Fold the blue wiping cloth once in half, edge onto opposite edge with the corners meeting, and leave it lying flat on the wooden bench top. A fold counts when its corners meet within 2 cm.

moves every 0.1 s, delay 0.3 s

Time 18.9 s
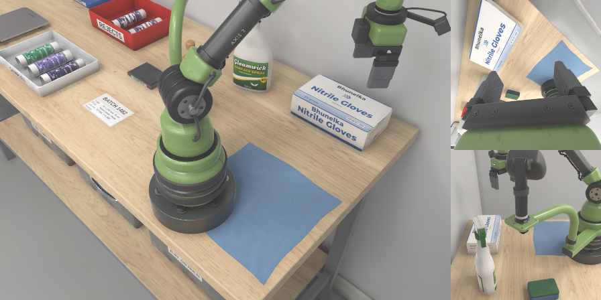C545 R567611423500600500503500400094

hold
R494506497500497500500
R485515493500492500500
R475525488500486500500
R468533485500482500500
R464538483500480500500
R463540483500479500500
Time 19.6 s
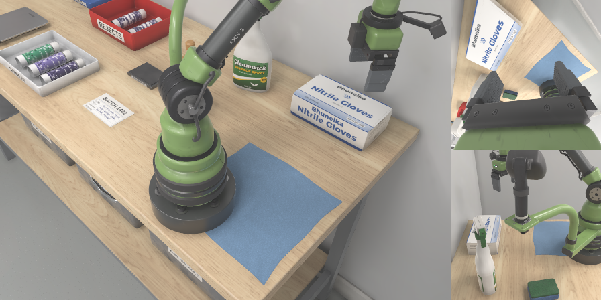C545 R563615421500600500510500401094

R463542482500478501500
R463542483500478501500
R464543483499478501500
R464543483499478500500
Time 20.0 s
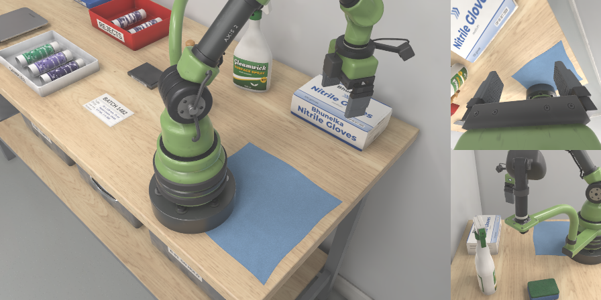C545 R553626416501600501530500405094

R465544483500478500500
R466544484500478500500
R469541486500480500500
R474535488500483500500
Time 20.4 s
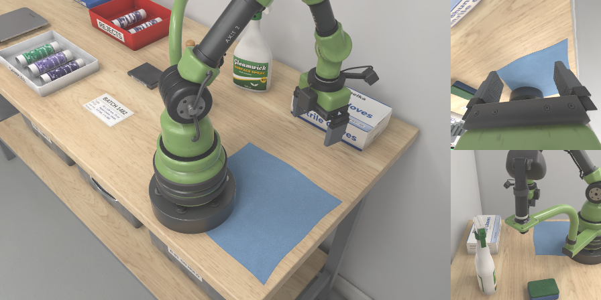C545 R542640410500600500552500415094

R482524492500489500500
R491513495500494500500
hold
R499501500
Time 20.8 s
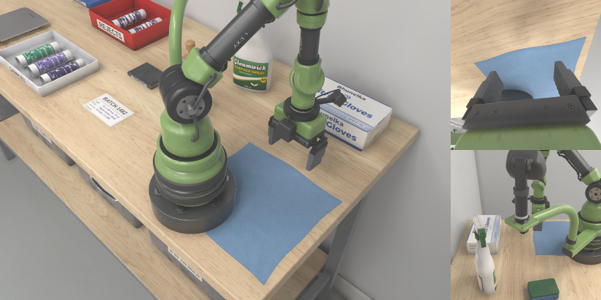C545 R532653406500600500570500428094

hold
hold
hold
R496520501
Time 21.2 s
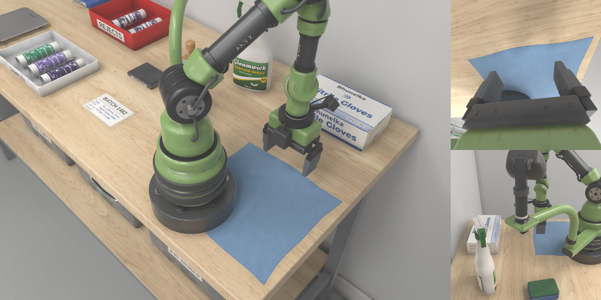C545 R531655405500600500572500431094

R493538501
R492544501
R495534501
R500519503
R505509507
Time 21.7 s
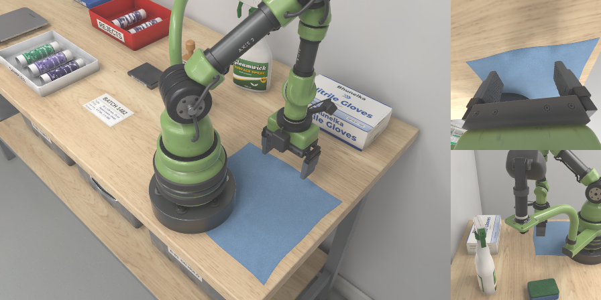C545 R530660405500600500572500431094

R511503514
R518503521
R522503527
R524502529500499500500
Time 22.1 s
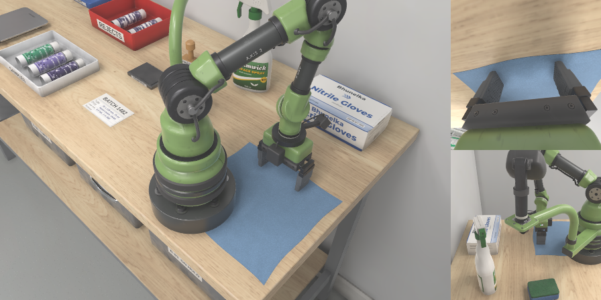C545 R529668406500600500572500431094

R525502529
R525503529
R525503529
R524503530
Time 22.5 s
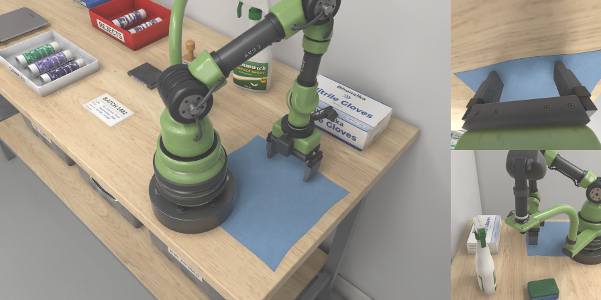C545 R535668413500600500572500431094

R525503530500499500500
R524503529
R519503523
R513502516
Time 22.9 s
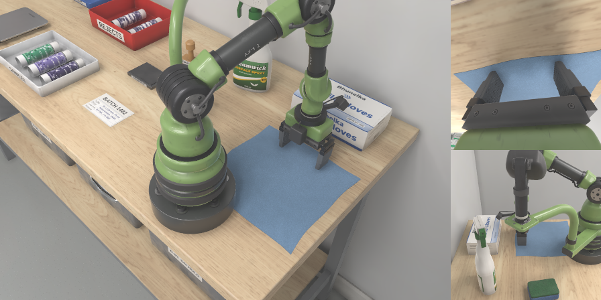C545 R544668424500600500572500431094

R507496508
R503487505500500500490
R496476508500500500490
R488468516500500500460
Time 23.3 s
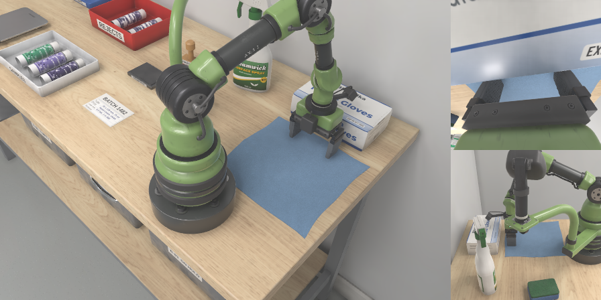C545 R549668431500600500573500432094

R479470527500500500460
R472477535500500500460
R471487537500500501477
R474493532
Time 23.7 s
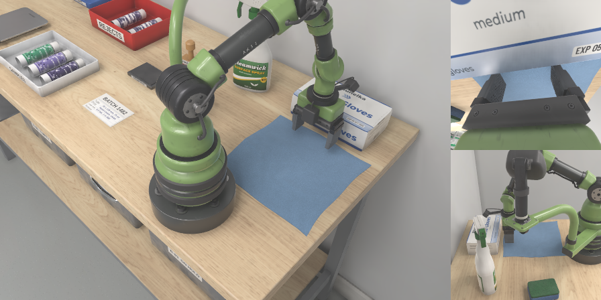C545 R549662434500600500573500432078

R483497522
R491499511500500500500
R497500504
hold
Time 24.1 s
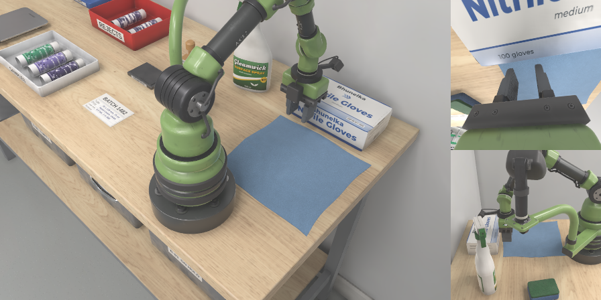C545 R540656445500600500573500432034

hold
hold
R494518507
R488535513
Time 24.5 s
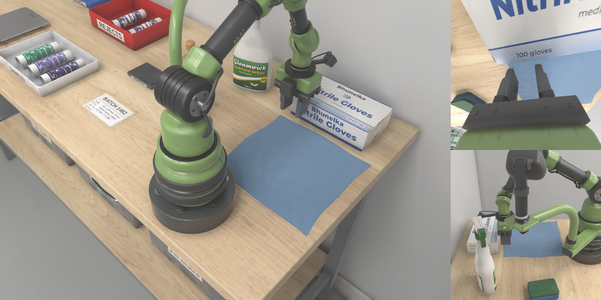C545 R538656448500600500573500432034

R488540514
R492532509
R497518503
R499508500500500500489
R502503498
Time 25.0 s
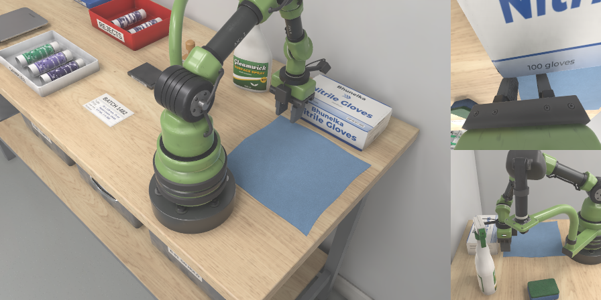C545 R535664451500600500573500432034

R504503496500500500490
R506503494500500500490
R506502493500500500492
R506502493500500500493
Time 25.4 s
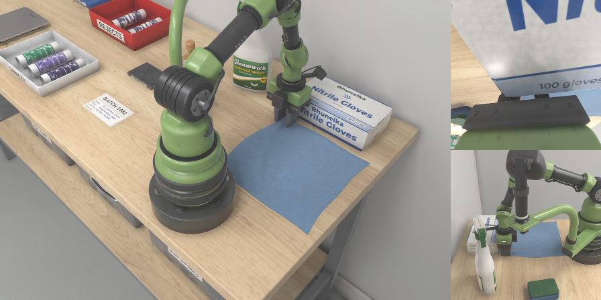C545 R534668451500600500573500432023

R506502493
R506502493
R505502494
hold
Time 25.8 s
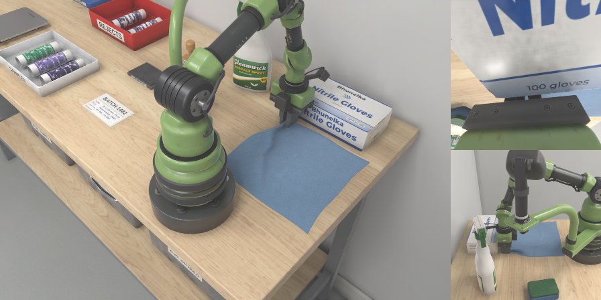C545 R536668450500600500573500432008

hold
hold
hold
R505484494
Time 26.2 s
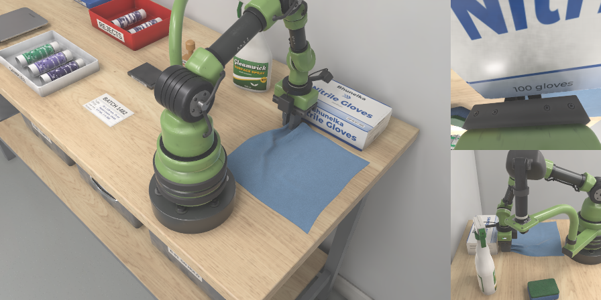C545 R538668448500600500573500432008

R511468490
R517458485
R520459482
R523466478
R526472475
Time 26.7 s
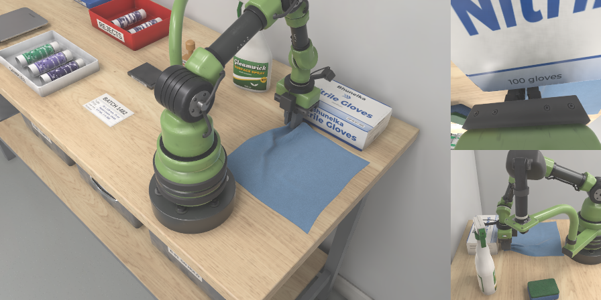C545 R539665447500600500573500432008

R529479474
R530486473
R531493472
R531500471
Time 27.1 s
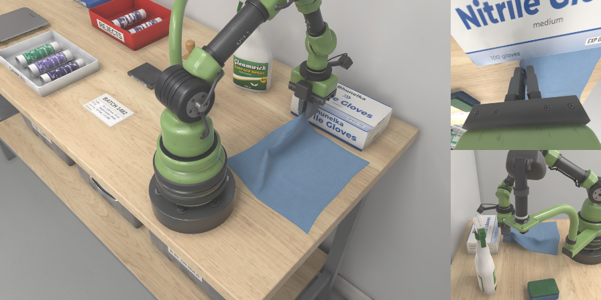C545 R546652440500600500573500432008

R531507472
R529514473
R527520476
R524527478
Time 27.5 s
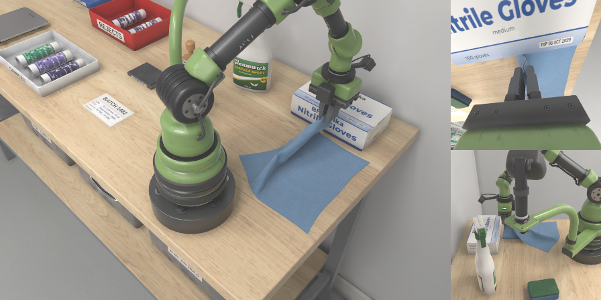C545 R556649432500600500573500432008

R521535480
R518540483
R512532489
hold
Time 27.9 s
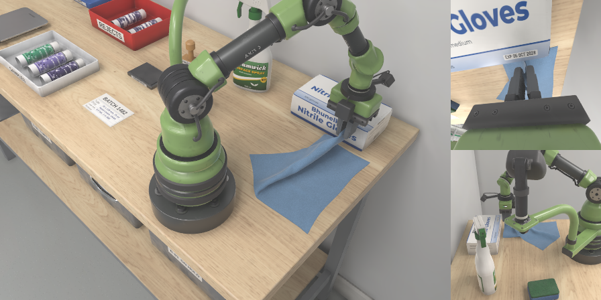C545 R565655424500600500573500432008

hold
hold
R500501500
hold
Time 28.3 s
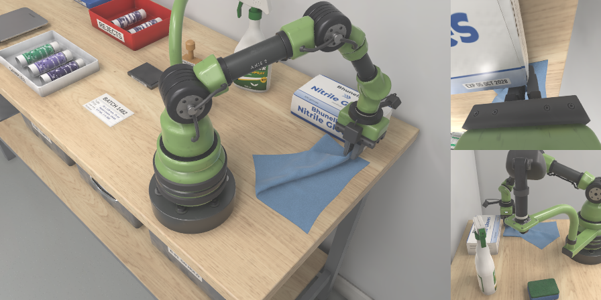C545 R570665419500600500573500432008

R500500500500500500506
R500500500
hold
hold
R502500498500500500510
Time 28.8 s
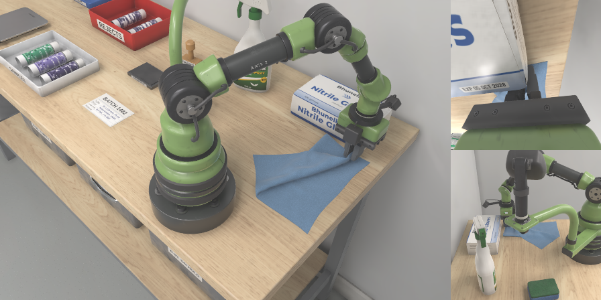C545 R570666419500600500573500432008

R505500495
R508498492500500500510
R508495492
R505487494
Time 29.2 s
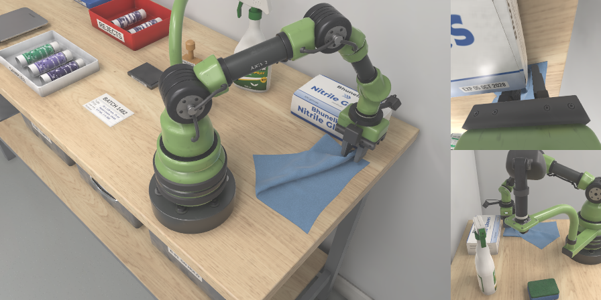C545 R570666419500600500573500432024

R500476497
R487471498
R468473499500501500500
R451481499500502501500
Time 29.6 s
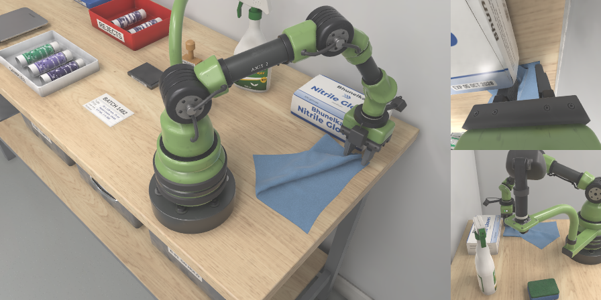C545 R573664417500600500573500432034

R439487499500503501500
R433492498500503501500
R430496498500503500500
R430501498500503500500
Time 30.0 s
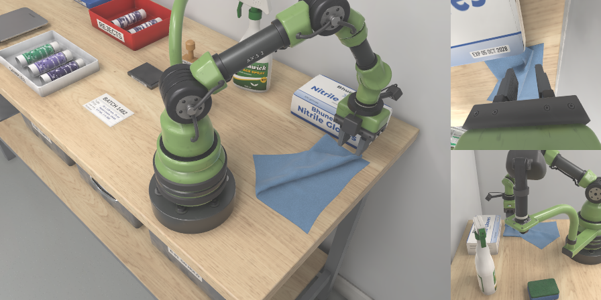C545 R565656416501600500573500431034

R430505498
R435508498500503501500
R444510498
R459508498
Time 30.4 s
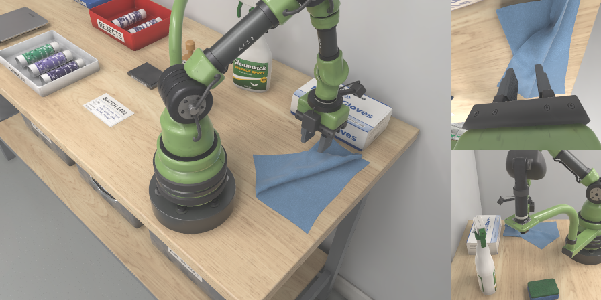C545 R543654415501600500570500429034

R476506499
hold
hold
hold
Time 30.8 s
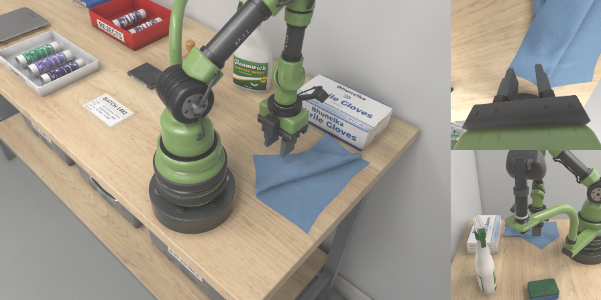C545 R525657415500600500569500427034

hold
R495508502500494500500
R490516505500488500500
R486523507500483500500
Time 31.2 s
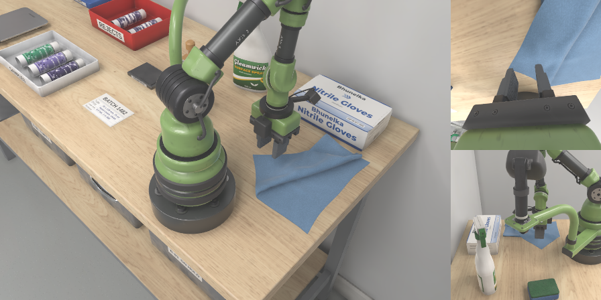C545 R522657415500600500568500427034

R486524508500483500500
R490523506500487500500
R494520504
R498514501
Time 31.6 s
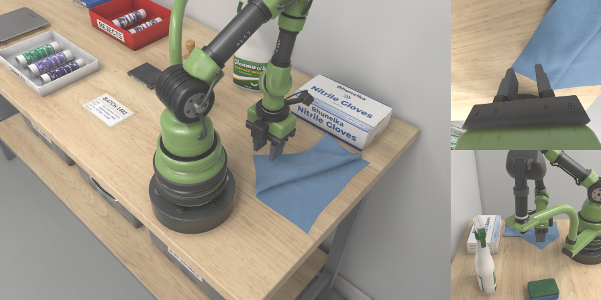C545 R520661416500600500575500434034

R500507500500499500489
R503502498
R505502497500500500490
R506502495500500500490
